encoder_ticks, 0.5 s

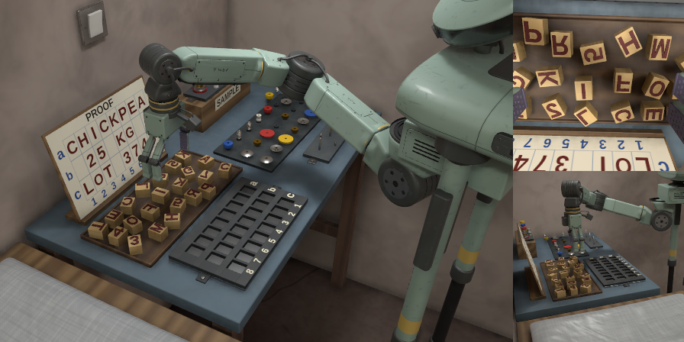R joints 12 105 -76 86 -76 105 -119, 678 294 150, 0 0 -100, -29 96 0, 120. Torso joints 573. Base. Camera -145 913 852, 54 -61 -58, -74 -68 2
2182,3243,1187,3021,1189,3242,691,120,573,0,0,2048

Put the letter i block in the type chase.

2187,3248,1125,2999,1191,3188,640,79,573,0,0,2048
